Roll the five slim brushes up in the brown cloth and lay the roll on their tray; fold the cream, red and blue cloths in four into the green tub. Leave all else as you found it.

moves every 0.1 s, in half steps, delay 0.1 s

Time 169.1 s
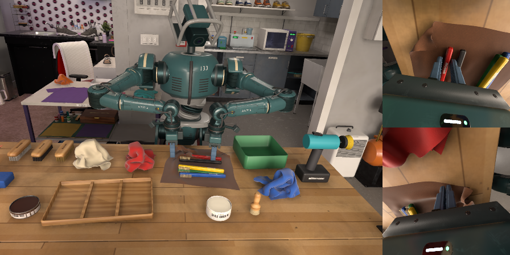C526 R487652494505600500497500600003e409592504 L530652491500600501490501401021e601589513

hold
hold
hold
hold
hold
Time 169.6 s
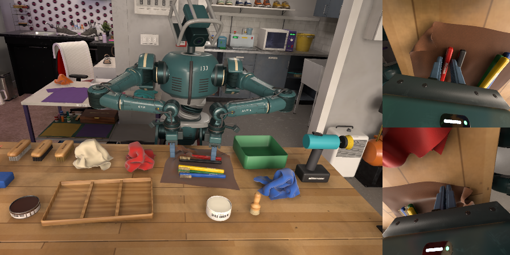C526 R487652494505600500497500600003e409592504 L530652491500600501490501401021e601589513

hold
hold
hold
hold
hold
hold
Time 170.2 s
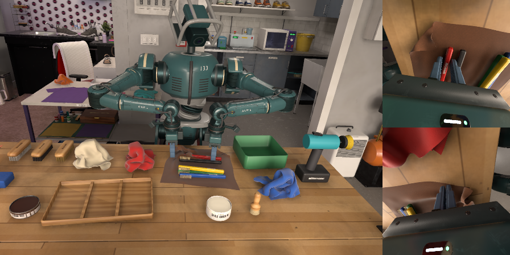C526 R487652494505600500497500600003e409592504 L530652491500600501490501401021e601589513

hold
hold
hold
hold
hold
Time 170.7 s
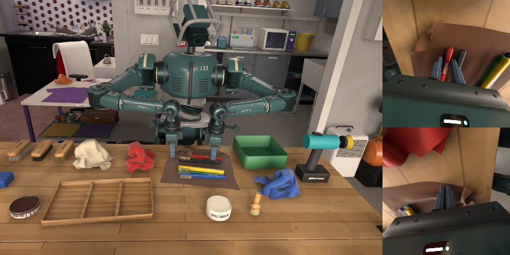C526 R487652494505600500497500600003e409592504 L530652491500600501490501401021e601589513

hold
hold
hold
hold
hold
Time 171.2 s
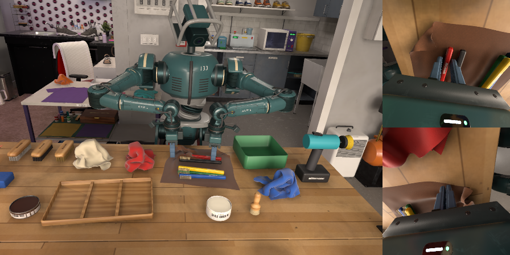C526 R487652494505600500497500600003e409592504 L530652491500600501490501401021e601589513

R500504500 L500500500498500501489
R500506500 L498500501497500499479
R500508500
R498506501 L501500502
hold
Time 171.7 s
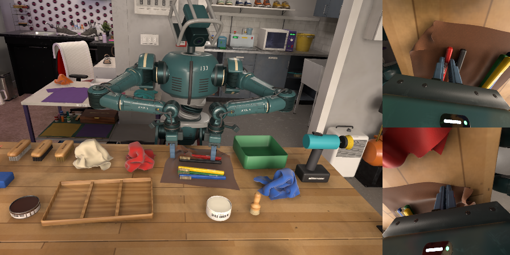C526 R487653494505600500497500600003e409593504 L529651492500600499490499401012e601589513

R500506500
hold
hold
hold
hold
L504500498
